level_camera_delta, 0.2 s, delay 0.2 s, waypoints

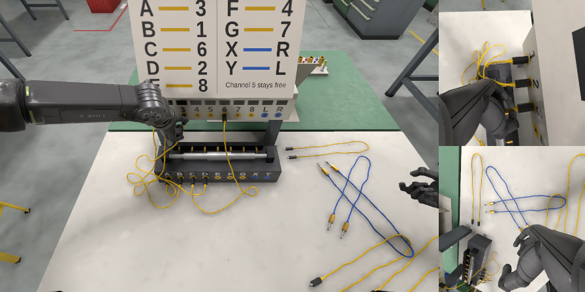R 438 436 233, -91 16 39, 16 99 -3, 24, tips 13 14 90, 13 64 91, 5 37 62, -8 34 55, -18 33 50. L -108 471 441, 61 53 60, 53 -83 19, 0, tips 12 -30 90, 16 -44 91, 6 -37 55, -9 -36 48, -18 -35 44. Base. Head 0 53. Camera 677, 0 80 61, 100 0 0

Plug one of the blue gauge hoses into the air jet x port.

R499509507473526511501t500499501m500500500r500500500l501500499 L478467458500500500524t501517501i498479501m500500508r500502506l501502503 B500500500
